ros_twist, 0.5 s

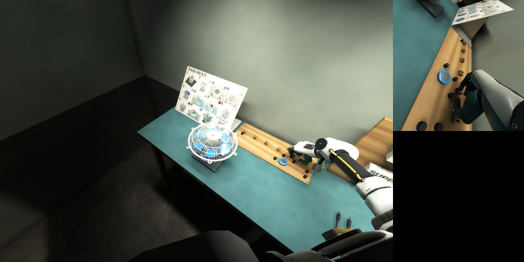R 382 -629 29, 7 -20 -98, 94 35 0, 10, tips 17 29 106, 17 65 108, 6 44 74, -10 40 66, -22 39 59. Base. Head -15 46. Camera 70 -28 708, 67 -18 -72, -26 -97 0

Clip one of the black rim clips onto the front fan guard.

twist: {linear: {x: 0.000, y: 0.001, z: -0.025}, angular: {x: 0.00, y: 0.00, z: 0.00}}
gripper: {position: 0.010}
thumb: {thumb_x: 0.000, thumb_y: 0.000, thumb_z: 0.000}
index: {index_x: 0.000, index_y: 0.000, index_z: 0.000}
middle: {middle_x: 0.000, middle_y: 0.000, middle_z: 0.000}
ring: {ring_x: 0.000, ring_y: 0.000, ring_z: 0.000}
little: {little_x: 0.000, little_y: 0.000, little_z: 0.000}
cmd_vel: {linear: {x: 0.000, y: 0.000}, angular: {z: 0.000}}
head: {pan: 0.00, tilt: 0.00}
